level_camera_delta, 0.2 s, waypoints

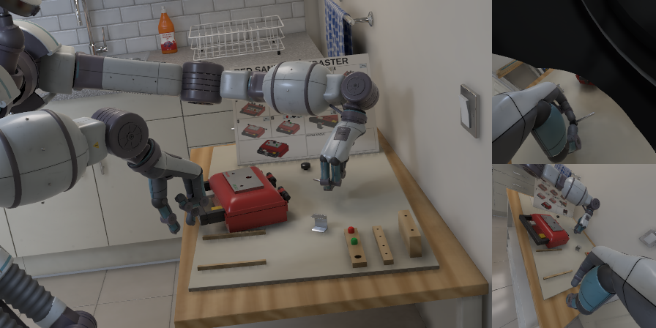R -192 576 1249, 0 100 0, 75 0 66, 7, tips 22 39 153, 24 78 155, 8 54 93. L 143 710 1644, -9 99 9, 45 -4 89, 0, tips 24 -42 133, 27 -71 136, 9 -55 79. Base. Camera 754, -4 35 93, 99 11 0

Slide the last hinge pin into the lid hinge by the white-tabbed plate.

R500500500500500500501t500500500i500500500m500500499 L489495509509485506499t500496498i501504498m500500500 B500500500
